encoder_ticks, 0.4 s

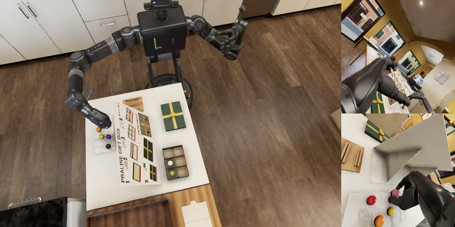R joints 96 71 -77 73 116 -69 -62, 553 -449 945, 19 -4 -98, 54 84 7, 12, tips 15 27 124, 15 64 125, 6 44 67, -10 41 59, -21 40 54. L joints 36 45 30 133 98 -61 80, 358 225 1232, 9 -99 5, -96 -10 -25, 96, tips 15 12 123, 21 -106 124, 4 -106 125, -13 -107 122, -28 -104 102. Torso joints 206. Base. Camera 1043 -142 1940, -43 6 -90, 22 98 -4
3137,2855,1167,2881,3363,1258,1348,12,15,27,124,15,64,125,6,44,67,-10,41,59,-21,40,54,2460,2564,2388,3563,3167,1354,2963,96,15,12,123,21,-106,124,4,-106,125,-13,-107,122,-28,-104,102,206,0,0,2048

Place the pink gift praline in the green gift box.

3227,2912,1157,3041,3197,1385,1616,0,16,35,122,16,57,124,6,44,66,-10,42,57,-21,41,52,2458,2563,2388,3563,3167,1353,2962,96,15,12,123,21,-106,124,4,-106,125,-13,-107,122,-28,-104,102,207,0,0,2048
